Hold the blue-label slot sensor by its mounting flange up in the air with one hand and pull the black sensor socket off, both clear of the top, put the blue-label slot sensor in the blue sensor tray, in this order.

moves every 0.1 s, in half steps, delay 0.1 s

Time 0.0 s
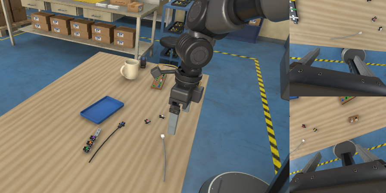C532 R568597477500600500546500589110e615493508 L534602381500600500546500589110e566503336

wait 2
L498498494
L494498486502500502500
L492496476504500504500
L488496468506502506500
L488498460506502508500e528512458
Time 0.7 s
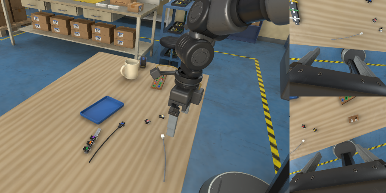C532 R568597477500600500546500589110e615493508 L532601377498600502547499589110e569504331

L486500454506504510500
L486504450508506510500
R502500502 L488510450508508510500
L490520450510508508500e536552440
L492528454510512510500e536556444
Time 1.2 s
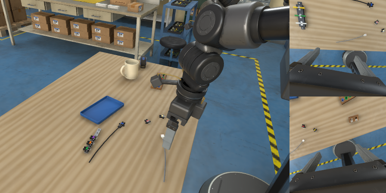C532 R568597477500600500546500589110e615493508 L530603365490599509551497586110e577513318

L494536464512516508500e534568444
L496542476512520510500e526582450
L496552490512522508500e518590456
L496556506512526510500e508594470
L494562522512532508500e496598482
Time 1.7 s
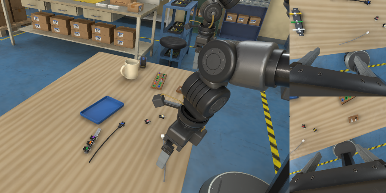C532 R568597477500600500546500589110e615493508 L528613360486597521563493577110e583527308

L492560540510536510500e488600490
L490558554510540510500e476594504
L490552570508544512500
L488548578506546514500e460582524
L486540586504546514500e454570534
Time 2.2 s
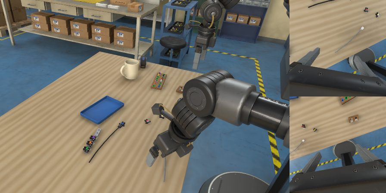C532 R568597477500600500546500589110e615493508 L526628373487593534587494548110e578555308

L484528590504546516500e452554540
L484520588502546516500e450542544
L486514582500544516500e452536546
L486506578498542516500e454526546
L488502568498538516500e458520546
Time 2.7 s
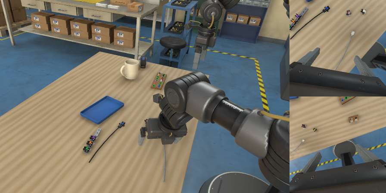C532 R568597477500600500546500589110e615493508 L522633392489591539599505516110e568564316

L488498560498534516500e462510542
L492498550496528512500e468506536
L492496540496522510500e474498528
L494496530498516508500
L496496518498510506500
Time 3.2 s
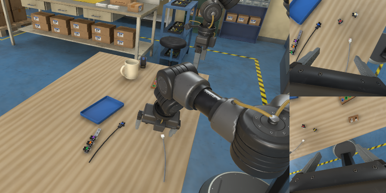C532 R568597477500600500546500589110e615493508 L519633404490591539598515491110e559566326

hold
hold
L500500500
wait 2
L494502508498504500495
L484508518492508500481
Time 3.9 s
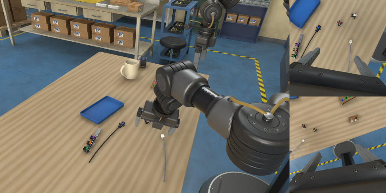C532 R568597477500600500546500589110e615493508 L519632406489592539598517487110e557567328

L468514538486514498500e450502572
L454520554478518498477e434492602
L444524564472522498500e424472630
L440526568470524498480e426458648
L436524570468526498500e438446662
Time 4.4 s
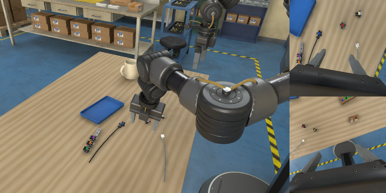C532 R568598477500600500546500589110e615493508 L508638418497597524595511469060e542563352

L434526570468526500485e450448676
L438528566472524500500e468458676
L442532560476520500497e486474672
L454534548482514500500e502496646
L464540538488510502500
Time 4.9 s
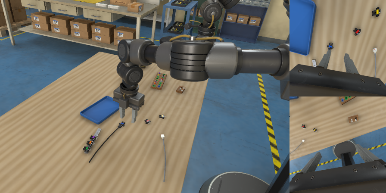C532 R568597477500600500546500589110e615493508 L494644432501600504588501452042e535555385

L478536524
L488528514
L494514506
hold
hold
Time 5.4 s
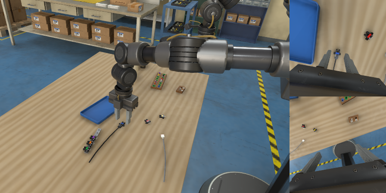C532 R568597477500600500546500589110e615493508 L490650437500600500586500449042e536559403

hold
L500504500
L500508498
L498516498500498500500
L498518498
L498518500
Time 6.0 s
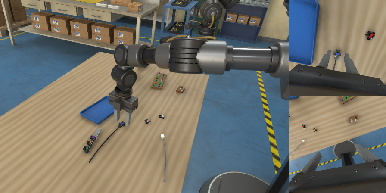C532 R568597477500600500546500589110e615493508 L490652436500600500587500450042e537560403

L500512500
L500508500
L500502498
hold
hold
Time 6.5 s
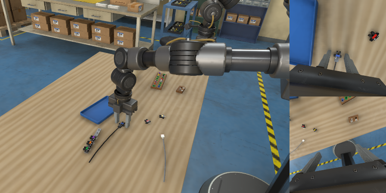C532 R568597477500600500546500589110e615493508 L490655436500600500587500450042e537563405

hold
L500500500500500500460
L500500500500500500460
L500500500500500500460
L500500500500500502464
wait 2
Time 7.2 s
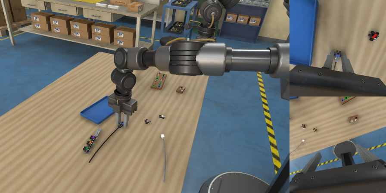C532 R568597477500600500546500589110e615493508 L489655436500600500587500450025e537563404

hold
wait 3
R500496500498502504497 L502488500500498498500
R498492500498506508500 L500474498
R498486502496512514490 L498444496500496496500
R498482504494516518484 L498420494500496496500
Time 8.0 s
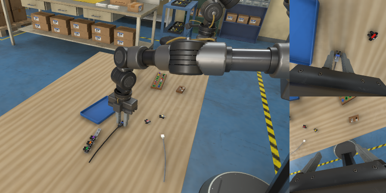C532 R568597477498600499547502588107e615492509 L489653436500600500587500451025e537561403

R498478506490518522500 L496396490500494494500e496426492
R498474506490520524490 L498388488500492492500e500414498
R496472506490522526500 L498380488500490490500e504406506
R496472506490524528491 L504384494500490488500e510414518
R496474508490524528500 L518396506500488486500e514424524
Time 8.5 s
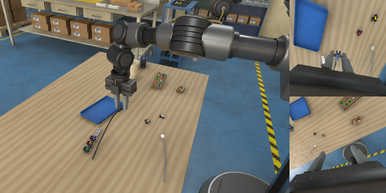C532 R567592478480598494559517579081e621488518 L489629434505600501589496456025e536544402

R496472508490524528490 L538412524502484482500e516436528
R496472508490522526500 L562430546502480478500e518440526
R496472508490522528491 L580442562502476474500e518446524
R496472508490522528500 L590450572500476474500e518454520
R496470508490524528491 L594452574502474474500e514460516
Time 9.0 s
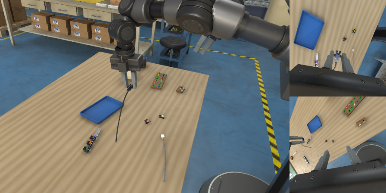C532 R566585480457590492567538564053e627483523 L499609441520598504593482469025e540528407

R496470508490524526500 L594454576502474472500e514466510
R496470508490522526490 L594452576504474472500e510472506
R496472508490522526500 L594452578504474472500e508476500
R498472510492522528493 L594452576504474472500e502488494
R498472508492522526500 L592452576504474472500e498498492
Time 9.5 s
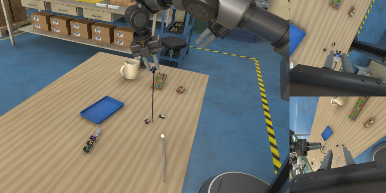C532 R565578482437577495567558547034e631479522 L521597459539591512592463488025e543520409

R498474508492520522497 L592450576504474472500e496502490
R498482506494514516500 L592450578504474472500e492512488
R498488506496510512500 L590450578504474472500e488524488
L586452576504474472500
L576456568504476476500
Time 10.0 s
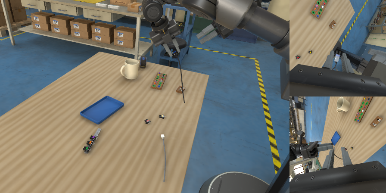C532 R564573484424565500562571534024e633476515 L543586478554581524582443506025e542521407

L558466552502482480500
L540476536502488486500
L520488520
hold
L500500502502498500500
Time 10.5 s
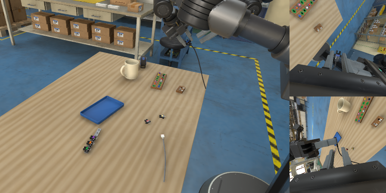C532 R564573484424565501561572533024e633476515 L555578489561572532572432515025e540527407

hold
hold
hold
hold
hold
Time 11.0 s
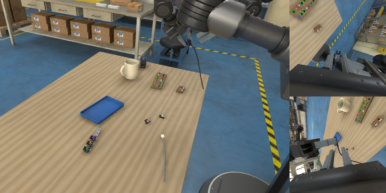C532 R564573484424565501561572533024e633476515 L555578489561572534572432516025e540528406

hold
hold
hold
hold
hold
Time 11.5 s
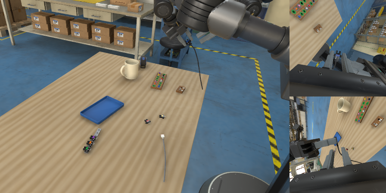C532 R564573484424565501561572533024e633476515 L555578490561572534572432516025e540528406

hold
R496504500
R488512500
R476522500498498502500
R468528500 L500500500
R466528502
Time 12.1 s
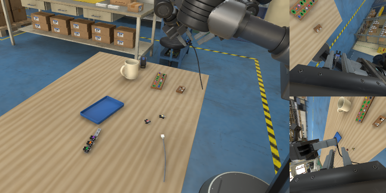C532 R561575484423564500561572533024e631478515 L555578489561572534572432516025e540528406

R472524500
R480516500
R490510498
hold
hold
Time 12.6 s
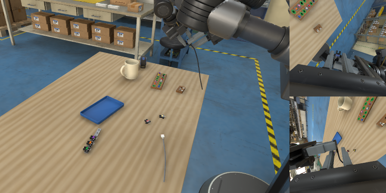C532 R556580484423564500560573533024e624484517 L555578489561572534572432516025e540528406

hold
R500500500500500500476
hold
hold
hold
hold
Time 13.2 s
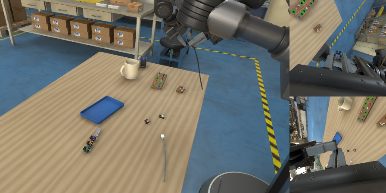C532 R556580484423564500560573533004e624484517 L555578490561572533572432516025e540528406

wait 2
R502500498
R502500492
R506502484
R510502474
R514504464
R512504466e492504472
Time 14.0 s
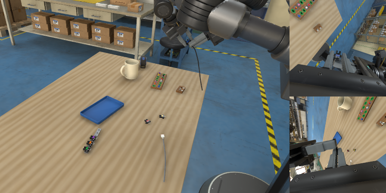C532 R557580481423564500560573533004e624483512 L555578490561572533572432516025e540528406

R510504472e488510484
R506502482e490510494
R504502492
hold
hold
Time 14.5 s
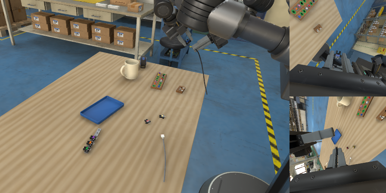C532 R559581476423564500560573533004e622485510 L555578490561572533572432516025e540528406

hold
hold
hold
hold
hold
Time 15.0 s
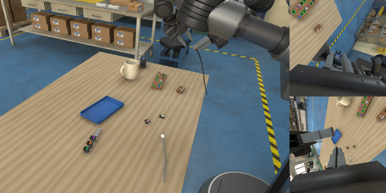C532 R559581476423564500560573533004e622485510 L555578490561572533572432516025e540528406

hold
hold
R494508500500498496500 L488508496498498502500
R486518500500498492500 L472520492496494506500
R476534502500496484500 L448538486494488514500
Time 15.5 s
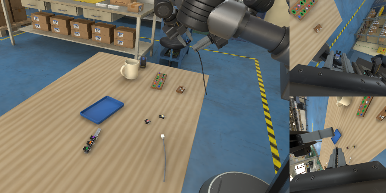C532 R559581476424565500561572533004e622485510 L555579489561572533572432516025e540528406

R468546504502496478500 L426552478494482520500
R460556504502494474500 L408564472492478524500
R456562502502494470500 L398570468492476524500
R454566502502494468500e456568524 L398572468490476526500
R456568506504494470500e456574518 L398570468490476526500
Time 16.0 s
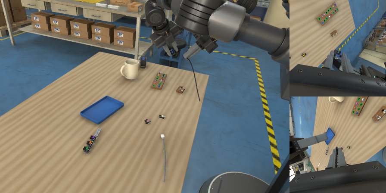C532 R551593476437577498572559537004e615495517 L537591484544582537578445530025e538530403

R458570508502494472500e456578514 L396570468490476528500
R460570512502494476500e458582512 L396570468490476526500
R462572516502496482500e462584516 L396570468490476526500
R466574522502498490500e468588522 L398570468490476526500
R468576528 L396570466490476528500
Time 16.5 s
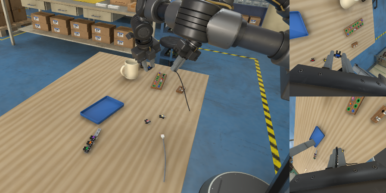C532 R540610478455589498581541542004e604514520 L513608476519592535579464549025e537535401

R470574530 L398568468490476528500
R472574532500500500500e484576520 L396566466490476528500
R472574530e486582522 L398568466490474528500
R472576534 L398568468492476526500
R472574532 L404568470492478524500
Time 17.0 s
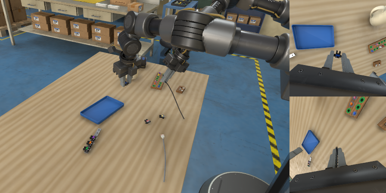C532 R533628485458591498582539542004e599533525 L488625467492596528573486567025e537544405

R472572530 L414572470494482522500
R474566526 L432572478496486516500
R478556522 L452572486498492510500e520570556
R484550520 L468570492e528574562
R488540516 L484558498e528566550
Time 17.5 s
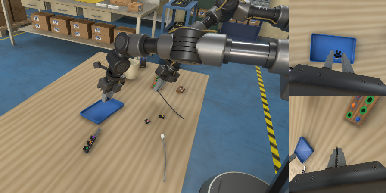C532 R526645492458591498582539542004e597548525 L469642460476595521564499577025e539559416

R490530512 L494544500e524554536
R492518508 L498526502e516534522
R496510504 L500518500e510522510
Le504510504
R500502500
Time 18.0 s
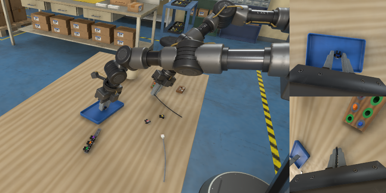C532 R524652495457590498582539542004e597554523 L467652459474594521564500577025e544571424

R500500500
hold
hold
R500498500500500500522 L500500502500500500515
hold
L502500500
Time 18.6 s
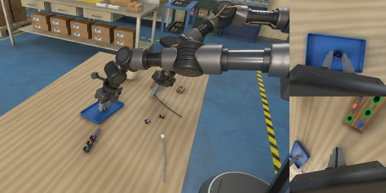C532 R524652495457590498582540542010e597554523 L467652460474594521564500577040e545571424

hold
hold
hold
R500494500 L500494500
R502484500 L500484500
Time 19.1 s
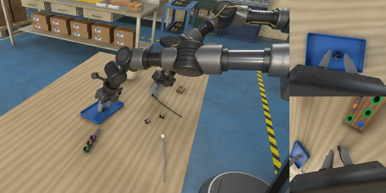C532 R524652495457590498582540542026e597554523 L467652460475594521564500577040e544571424

R504460500 L500460498
R506434500 L504434496
R510408500 L506404494
R514392500 L510390494
R516398500 L510396492e480418448
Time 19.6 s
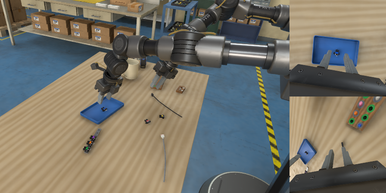C532 R525638495457590498582540542026e598545526 L467639459474594521564500577040e540560418

R512422500 L510422494e490438466
R508458502 L506456496e494462482
R502482502 L502482498
hold
hold
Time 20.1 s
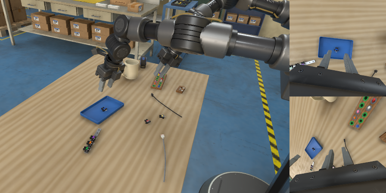C532 R527624495457590498582540542026e600532529 L469625458474594521564500577040e537547409

hold
hold
hold
hold
hold
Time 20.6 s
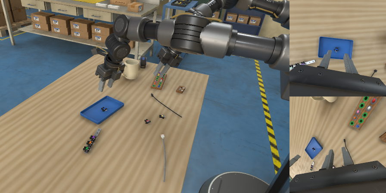C532 R527624495457590498582540542026e600532529 L469625458474594521564500577040e537547409

hold
hold
hold
hold
hold
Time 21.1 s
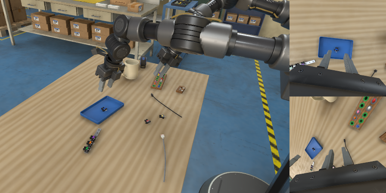C532 R527624495457590498582540542026e600532529 L469625458474594521564500577040e537547409

hold
hold
hold
hold
hold
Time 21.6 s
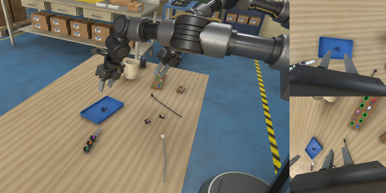C532 R527624495457590498582540542026e600532529 L469625458475594521564500577040e537547409

done
